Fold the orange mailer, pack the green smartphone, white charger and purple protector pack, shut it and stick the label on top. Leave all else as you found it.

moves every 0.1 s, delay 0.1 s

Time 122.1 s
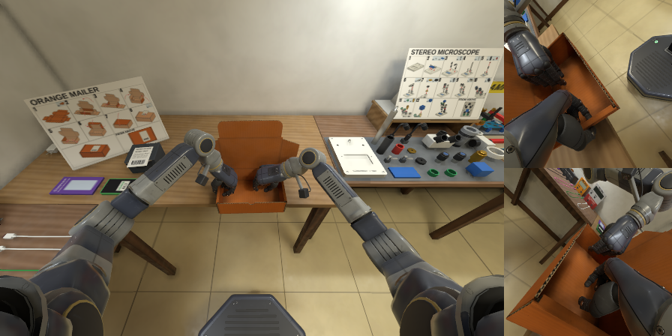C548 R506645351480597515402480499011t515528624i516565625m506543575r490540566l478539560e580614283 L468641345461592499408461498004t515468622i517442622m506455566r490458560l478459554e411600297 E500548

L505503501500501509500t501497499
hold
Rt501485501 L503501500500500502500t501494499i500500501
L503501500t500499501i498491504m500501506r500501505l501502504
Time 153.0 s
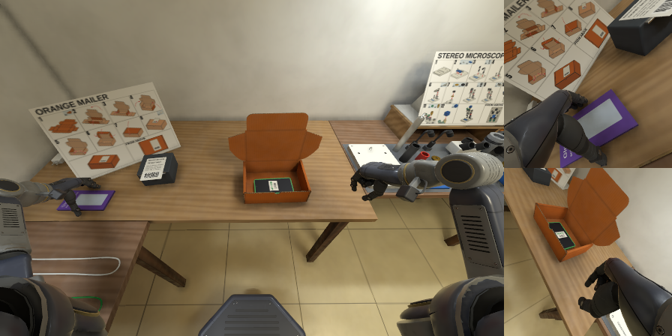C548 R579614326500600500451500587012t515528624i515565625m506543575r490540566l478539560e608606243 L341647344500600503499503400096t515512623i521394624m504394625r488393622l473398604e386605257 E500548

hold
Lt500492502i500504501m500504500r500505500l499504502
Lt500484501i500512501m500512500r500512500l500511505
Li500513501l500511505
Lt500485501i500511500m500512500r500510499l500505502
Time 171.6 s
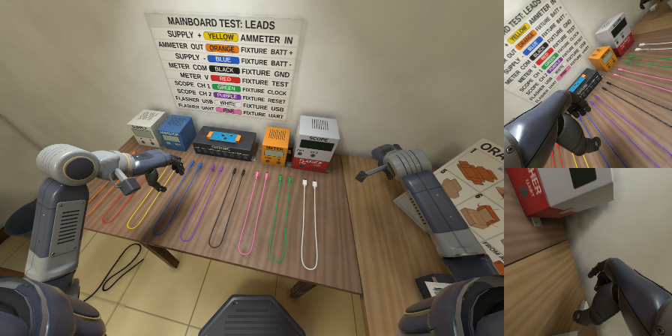C548 R622624361560579510496490599048t515504625i515589625m506543575r490540566l478539560e608603256 L437606334508599512447514417053t515487624i521419625m504420625r488418621l472416609e394614258 E500548

R541514522499510491500e499491525
R540514523499509491500
R540514523499509492500
R537512517500507494500
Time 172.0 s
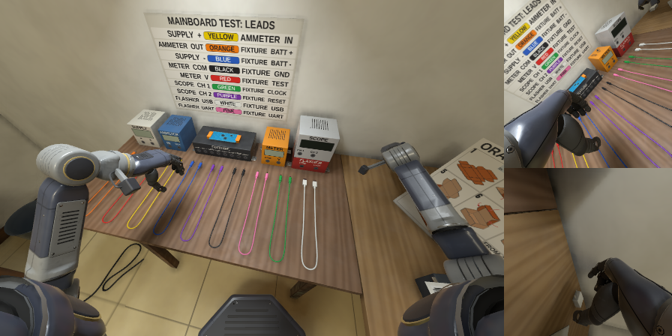C549 R643631371571570496511494599048t515504625i515589625m506543575r490540566l478539560e607599267 L437606334508599512447514417053t515487624i521419625m504420625r488418621l472416609e394613258 E500548

R533511510500504495500
R531510505500502496500
R527508502500501497500
R516504501
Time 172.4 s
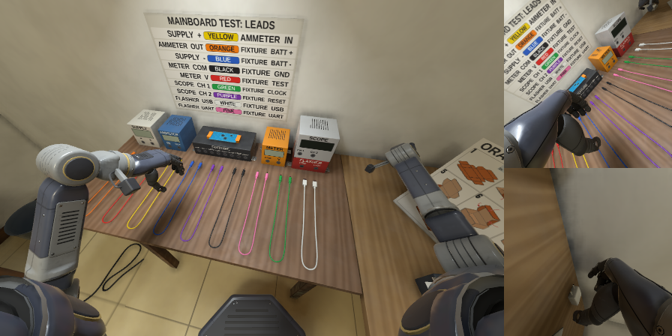C549 R655635373574567493514494599048t515504625i515589625m506543575r490540566l478539560e606596272 L437606334508599512447514417053t515487624i521419625m504420625r488418621l472416609e393613258 E500548

hold
R499499500501500500500
hold
R499499499
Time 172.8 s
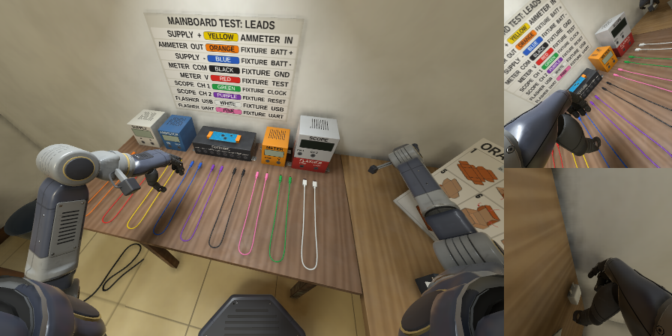C549 R657635373574567494514493599048t515504625i515589625m506543575r490540566l478539560e605596273 L437606334508599512447514417053t515487624i521419625m504420625r488418621l472416609e393613258 E500548

hold
hold
R499498499
R498498499
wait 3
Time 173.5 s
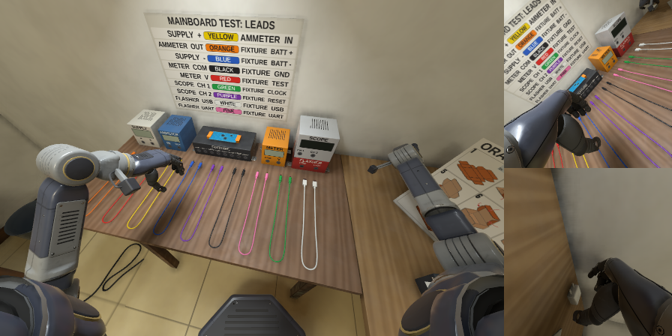C549 R656635373574567494514493599048t515504625i515589625m506543575r490540566l478539560e606596273 L437606334508599512447514417053t515487624i521419625m504420625r488418621l472416609e394613258 E500548

R510505499
R520511500e500494506
R523513500e499493509
R522512500
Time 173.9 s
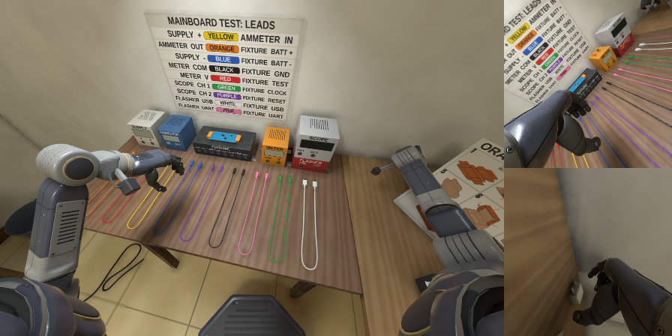C549 R663639373574567494515493599048t515504625i515589625m506543575r490540566l478539560e605595275 L437606334508599512447514417053t515487624i521419625m504420625r488418621l472416609e393613258 E500548

R518511499
R514509498
R511507497
R509506498
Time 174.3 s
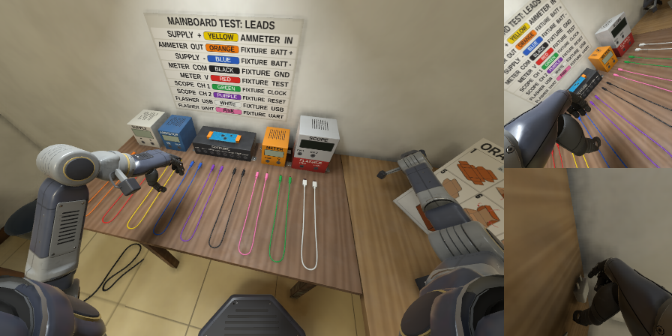C549 R671644373574567494514493599048t515504625i515589625m506543575r490540566l478539560e604594278 L437606334508599512447514417053t515487624i521419625m504420625r488418621l472416609e394614257 E500548

R505503498
hold
hold
Rt500503500i500496500
Rt500511500i500488500
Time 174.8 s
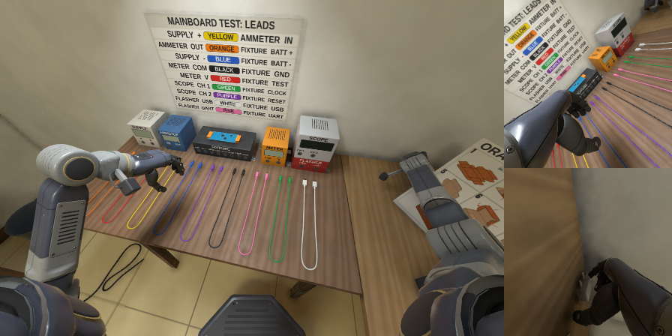C549 R672645372574567494514493599047t515504625i515589625m506543575r490540566l478539560e604594278 L437606334508599512447514417053t515487624i521419625m504420625r488418621l472416609e394614257 E500548

hold
Rt500510500i500488500
Rt500509500i500488500
Rt500509500i500488500
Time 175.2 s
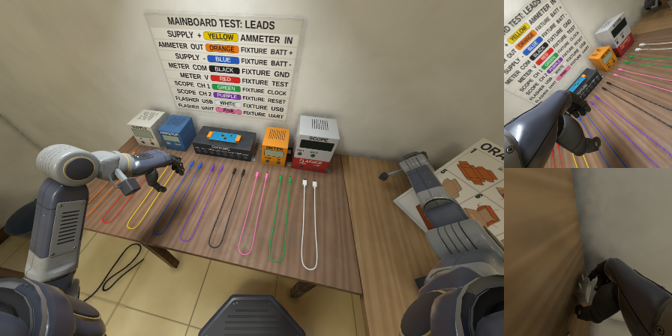C549 R672645372574567494514493599030t515515625i515576626m506543575r490540566l478539560e604594278 L437607334508599512447514417053t515487624i521419625m504420625r488418621l472416609e394614257 E500548

Rt500509500i500492500
Rt500500499i500498500
Rt501504499i501493498m500500499r500500499l501500499
Rt501509498i501487497m500500497r500500497l501500497
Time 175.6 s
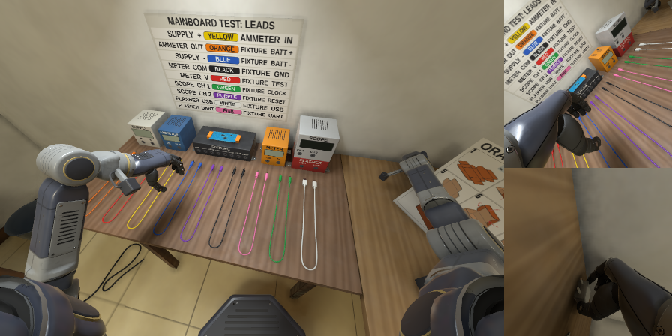C549 R672645372574567494514493599022t515519624i515569626m506543574r490540566l478539560e604594278 L437606334508599512447514417053t515487624i521419625m504420625r488418621l472416609e394614257 E500548

Rt501514497i502485496
Rt501515497m500500497r500500497l501500497
Rt501516497i502485496m500500497r500500497l501501497
R499497499m500500497
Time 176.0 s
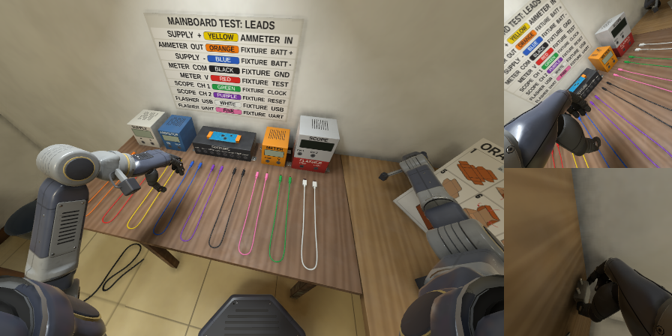C549 R672645372574567494514493599021t515520624i515568625m506543570r490540562l479539556e604594278 L437606334508599512447514417053t515487624i521419625m504420625r488418621l472416609e394614257 E500548

R498496499m500500497r500500497l500500498
R498495499m500500497r500501497l500500498
R498495499
R494492499m500500497r500501497l500501498
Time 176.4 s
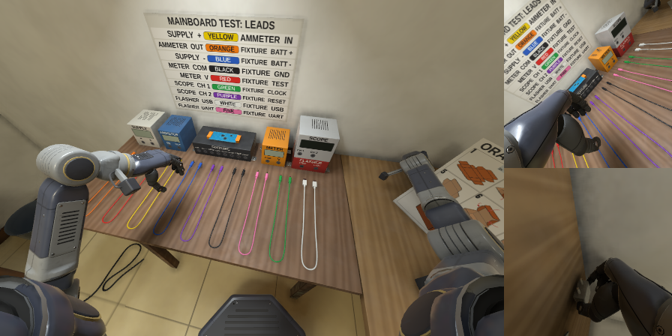C549 R671644372574567494514493599021t515520624i515567625m506544567r490541559l479540554e604594278 L437606334508599512447514417053t515487624i521419625m504420625r488418621l472417609e394614257 E500548

R490488499
R488487499m500500497r500501498l500501498
R488488499
R492493499
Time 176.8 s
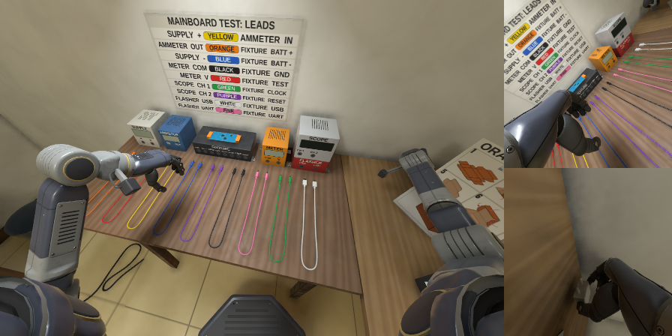C549 R666639372574567494514493599021t515520624i515567625m506544564r490542557l478541551e606594275 L437606334508599512447514417053t515487624i521419625m504420625r488418621l472416609e394614257 E500548

Rm500502499r500501499l500501500
R500499499
hold
R497498499
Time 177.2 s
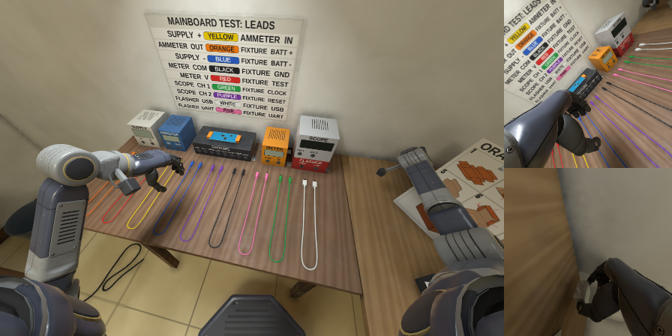C549 R666639372574567494514493599022t515520624i515567625m506545563r490543556l478542551e606594275 L436607334508599512447514417053t515487624i521419625m504420625r488418621l472416609e393614257 E500548

R484494500
R471490501500499501500
R464489502500499502500e500503496
R463489502e499502498
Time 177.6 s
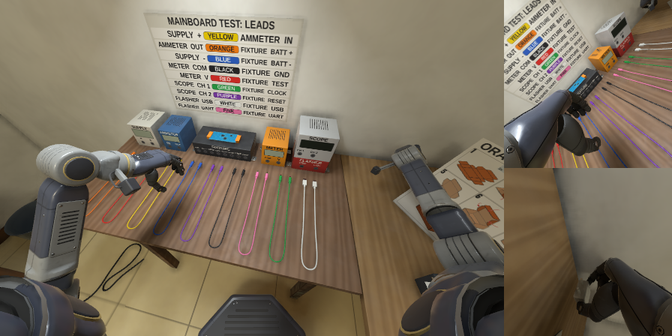C549 R655635373573568495513493599022t515520624i515567625m506545563r490543556l478542551e606596273 L437606334508599512447514417053t515487624i521419625m504420625r488418621l472416609e394614257 E500548

R462488500501499502500e499504497
R462487496501497503500e500506493
R461485487501495504500e503508485
R458483480501493505500e504509479
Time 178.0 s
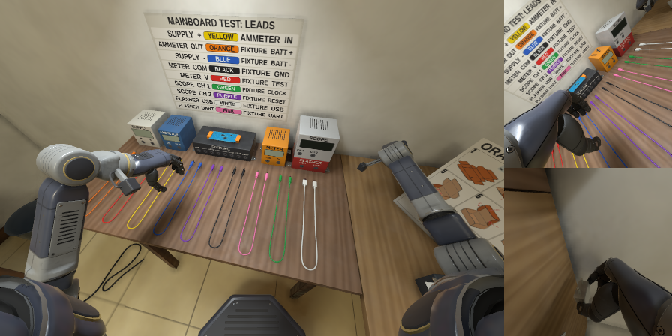C549 R638630372571571499509492599022t515520624i515567625m506545563r490543556l478542551e606599268 L437606334508599512447514417053t515487624i521419625m504420625r488418621l472416609e393613257 E500548

R457482476501492506500e504509477
R457482476501491507500e503507479
R457482477501491507500
R457482479501491506500
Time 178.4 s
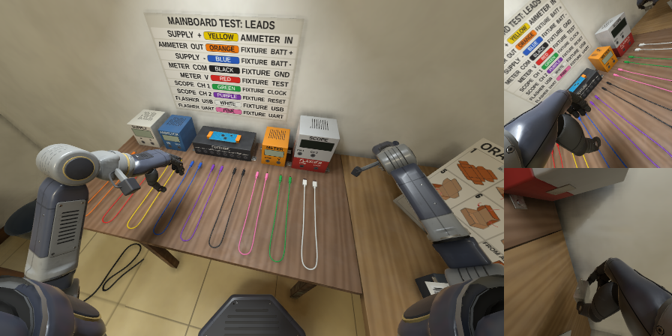C548 R619622363563577510497490599022t515520624i515567625m506545563r490543556l478542551e607603258 L437606334508599512447514417053t515487624i521419625m504420625r488418621l472416609e394613258 E500548

R456482481500489504500
R454482482500488502500e501501493
R453483484500487500500e502499497
R453484486500486499500e501498501
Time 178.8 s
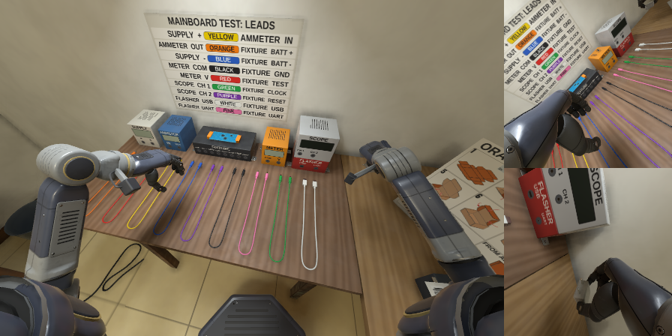C548 R599615356558579521480488597022t515520624i515567625m506545563r490543556l478542551e607604254 L437606334508599512447514417053t515487624i521419625m504420625r488418621l472416609e394613258 E500548

R453484488500486498500e501496505
R452484489500486497500e501494510
R452484489500486497500e501494514
R452484489500486497500t500516497e501493517
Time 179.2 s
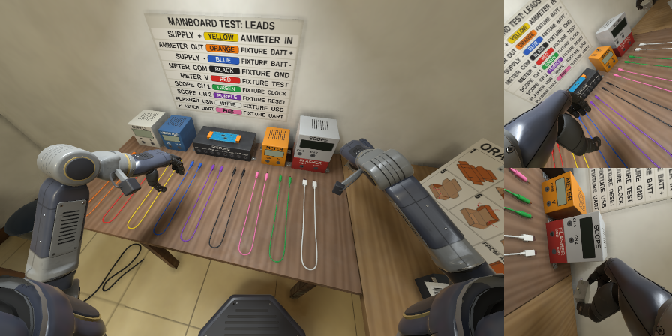C548 R575607351555576535457489589022t515520624i515567625m506545563r490543556l478542551e608602258 L437607334508599512447514417053t515487624i521419625m504420625r488418621l472416609e394614258 E500548

R452484489501486498500e500492520
R453484489501486498500
R453484489500486497500
R453483489500486497500
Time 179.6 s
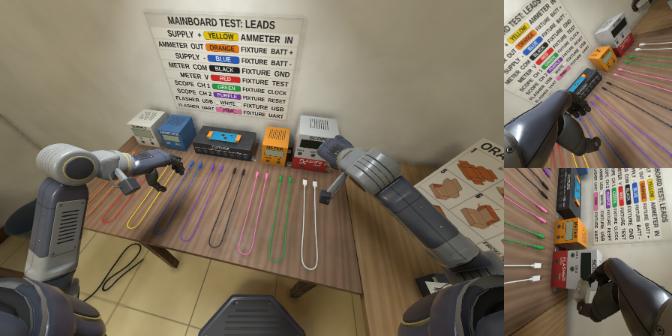C548 R557601348550573546440491580022t514520624i515567625m506545563r490543556l478542551e607598268 L437606334508599512447514417053t515487624i521419625m504420625r488418621l472416609e394613258 E500548

R453484489500485498500
R457485490501486498500e491485528
R474491493501492498500
R491497497
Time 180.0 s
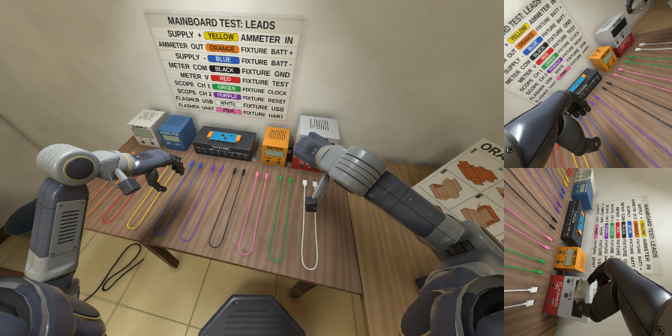C548 R539595345543571555426493567022t514520624i515567625m506545563r490543556l478542551e604593279 L437607334508599512447514417053t515487624i521419625m504420625r488418621l472416609e394614258 E500548

hold
hold
R501499499
hold
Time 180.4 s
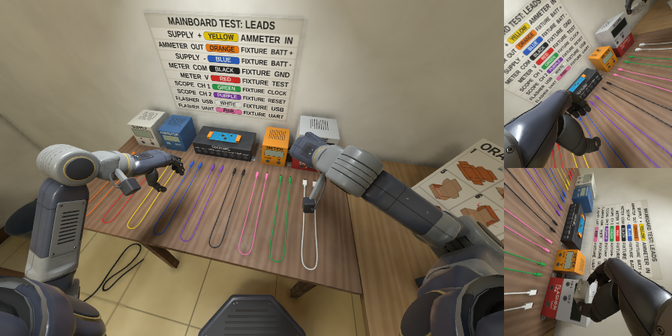C548 R539595345543572555426493567022t514520624i515567625m506545563r490543556l478542551e603593280 L437607334508599512447514417053t515487624i521419625m504420625r488418621l472416609e394614258 E500548

B499501497
B497505487
B495512473
B492518460
B490522448
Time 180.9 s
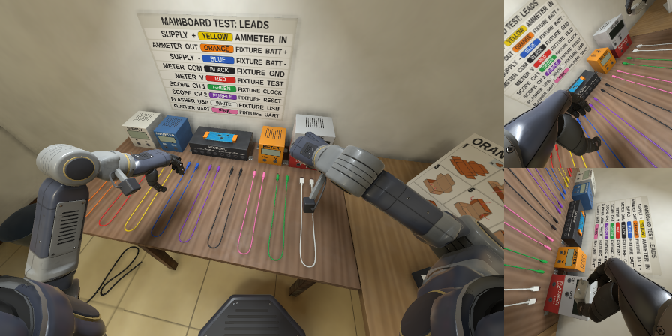C549 R539595345543572555426492567022t514520624i515567625m506545563r490543556l478542551e602593277 L436606334508599512447514417053t515487624i521419625m504420625r488418621l472416609e392614258 E500548

B488526439
B487530432
B487531428
B487531427
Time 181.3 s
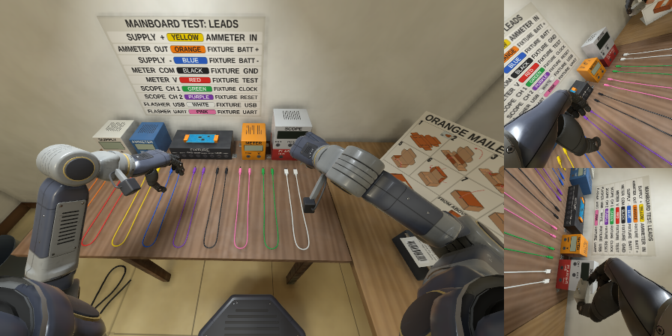C548 R539595345543571555426492567022t514520624i515567625m506545563r490543556l478542551e603593280 L437606334508599512447514417053t515487624i521419625m504420625r488418621l472416609e394614258 E500548

B487531429
B487529433
B489525440
B491521450
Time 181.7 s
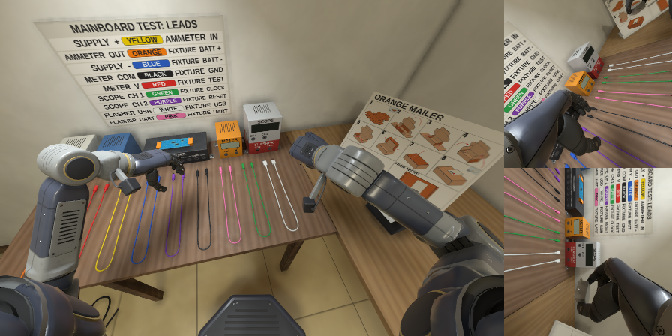C548 R539595345543571555426493567022t514520624i515567625m506545563r490543556l478542551e604593280 L437607334508599512447514417053t515487624i521419625m504420625r488418621l472416609e394614258 E500548

B493516462
B495510476
B497505489
B499501494
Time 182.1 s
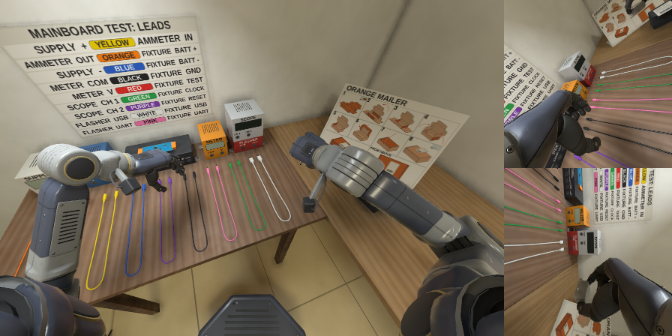C548 R539595345543571555426493567022t514520624i515567625m506545563r490543556l478542551e604593280 L437607334508599512447514417053t515487624i521419625m504420625r488418621l472416609e394614258 E500548

B499498490
B498496481
B497496472
B497495464
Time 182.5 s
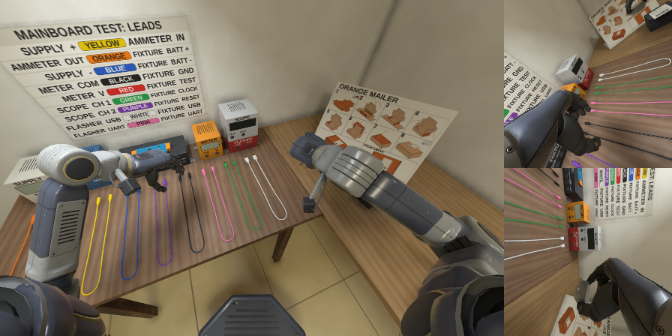C549 R539595345543571555426493567022t514520624i515567625m506545563r490543556l478542551e605593278 L437607334508599512447514417053t515487624i521419625m504420625r488418621l472416609e395614258 E500548

B496494456
B494492449
B494492443
B493491437
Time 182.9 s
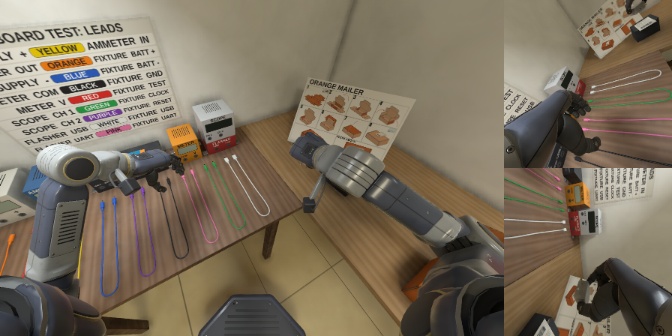C549 R539595345543571555426493567022t514520624i515567625m506545563r490543556l478542551e605593277 L437607334508599512447514417053t515487624i521419625m504420625r488418621l472416609e395614259 E500548

B493490431
B492489427
B492489424
B491489421
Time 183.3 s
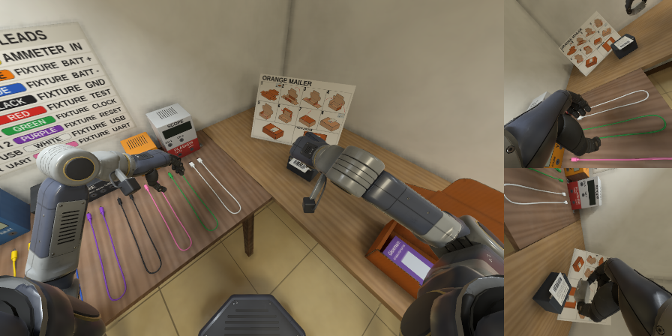C549 R539595345543572555426493567022t514520624i515567625m506545563r490543556l478542551e603593280 L437607334508599512447514417053t515487624i521419625m504420625r488418621l472416609e394614257 E500548

B491489419
B491489419
B491489419
B491489419
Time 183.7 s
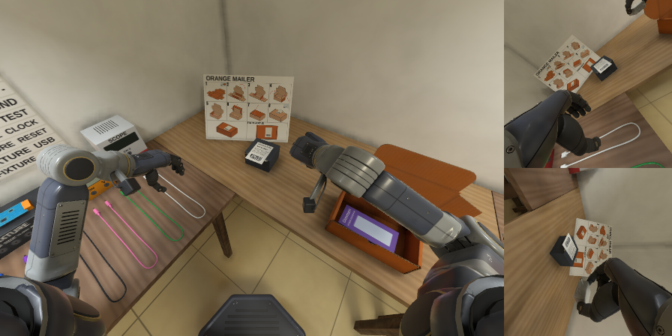C549 R539595345543572555426493567022t514520624i515567625m506545563r490543556l478542551e606593276 L437607334508599512447514417053t515487624i521419625m504420625r488418621l472416609e396614260 E500548

B492489421
B492489425
B492490429
B493491433
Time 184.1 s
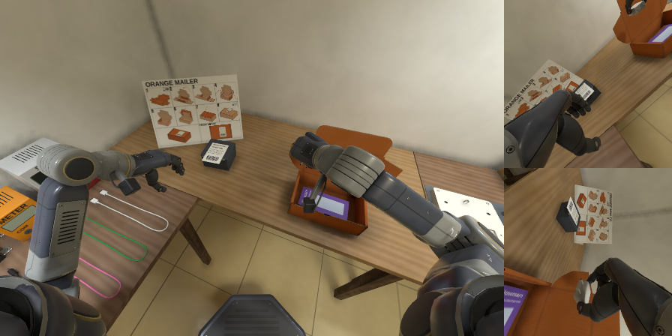C549 R539595345543572555426493567022t514520624i515567625m506545563r490543556l478542551e603593280 L437607334508599512447514417053t515487624i521419625m504420625r488418621l472416609e394613257 E500548

B494491437
B494492443
B495493451
B496494458
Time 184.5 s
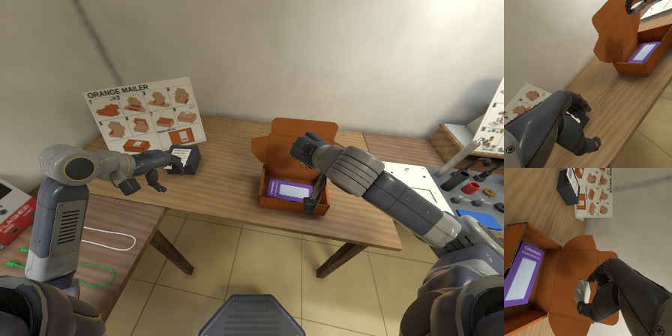C548 R539595345543572555426492567022t514520624i515567625m506545563r490543556l478542551e603593280 L436607334508599512447514417053t515487624i521419625m504420625r488418621l472416609e393614258 E500548

B497495466
B497496474
B498497482
B499499490
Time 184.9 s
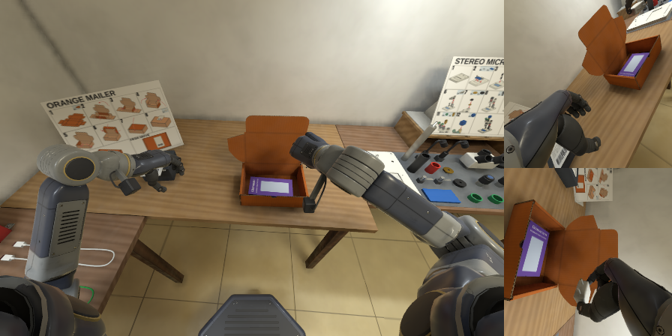C548 R539595345543572555426492567022t514520624i515567625m506545563r490543556l478542551e603593280 L437607334508599512447514417053t515487624i521419625m504420625r488418621l472416609e394614258 E500548

hold
hold
hold
hold
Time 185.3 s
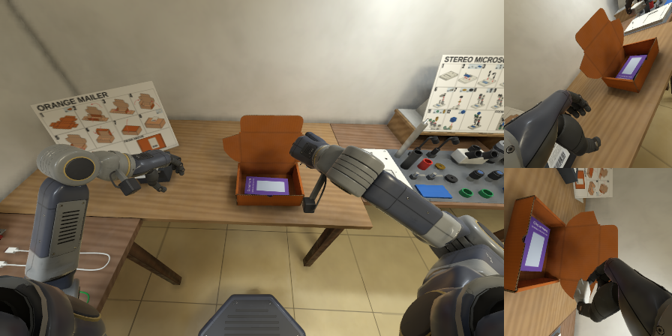C549 R539595345543572555426493567022t514520624i515567625m506545563r490543556l478542551e604593280 L437607334508599512447514417053t515487624i521419625m504420625r488418621l472416609e394614258 E500548

hold
R491506500501492500500
R481514502501484499500
R478516503502482499500
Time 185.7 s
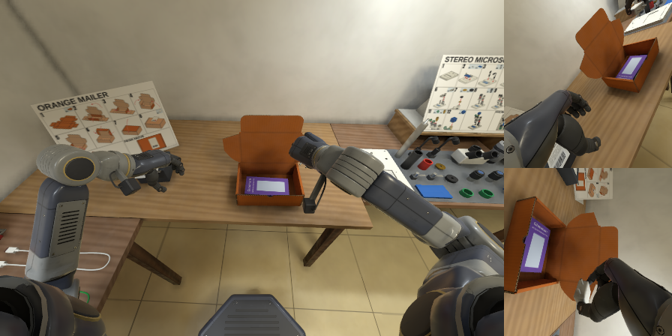C548 R535598346537571560419493558022t514520624i515567625m506545563r490543556l478542551e604595278 L437607334508599512447514417053t515487624i521419625m504420625r488418621l472416609e394614258 E500548

R478516503502481500500
R478516503502481500500
R479516502501481500500
R479516503501481500500
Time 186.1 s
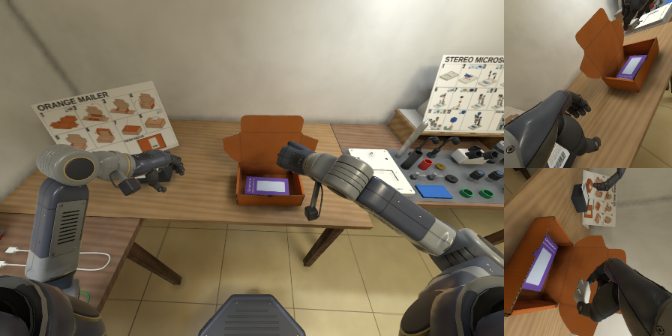C548 R526605348522569569407492537022t514520624i515567625m506545563r490543556l478542551e605597273 L437607334508599512447514417053t515487624i521419625m504420625r488418621l472416609e394614258 E500548

R479516504502481500500e506491500
R480517504502481499500
R483519504502482499500
R486527508501486500500
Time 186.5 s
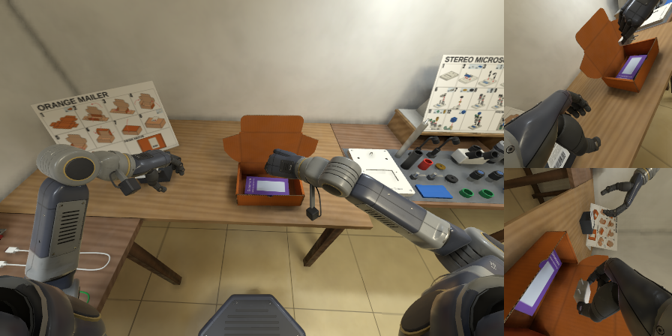C548 R515613350500567574400493506022t514520624i515567625m506545563r490543556l478542551e607593274 L437607334508599512447514417053t515487624i521419625m504420625r488418621l472416609e394614258 E500548

R489536511500492501500
R493543514500496501500
R497544514
R501533509
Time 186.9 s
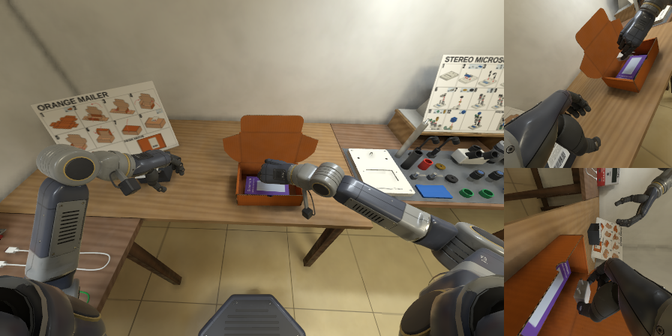C549 R512631357494567574400493498022t514520624i515567625m506545563r490543556l478542551e604596276 L437607334508599512447514417053t515487624i521419625m504420625r488418621l472416609e394614258 E500548

R501520503
R500513501
R500511500t501512498i502488497
R500506500t500504499i500496499
